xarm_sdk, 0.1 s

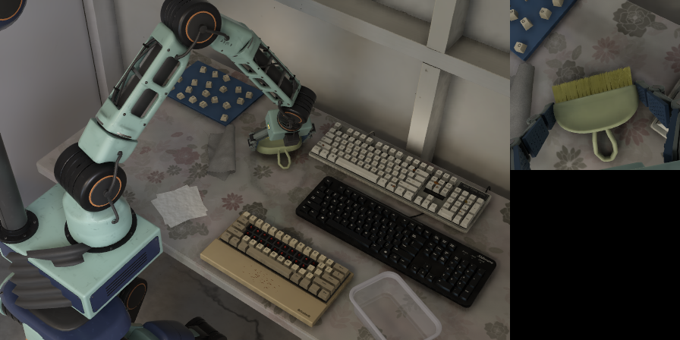R 559 -78 20, 32 40 -86, 77 -63 0, 120. Base. Camera -599 -873 1332, 56 42 -71, 60 -80 0
arm.set_servo_cartesian([558.7, -77.9, 19.8, -179.9, -30.7, 50.7])
arm.set_gripper_position(741)
base.move(0.0, 0.0, 0.0)

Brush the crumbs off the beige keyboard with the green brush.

arm.set_servo_cartesian([558.3, -78.9, 34.0, -179.9, -30.7, 50.6])
arm.set_gripper_position(663)
base.move(-0.1, -0.2, 0.0)
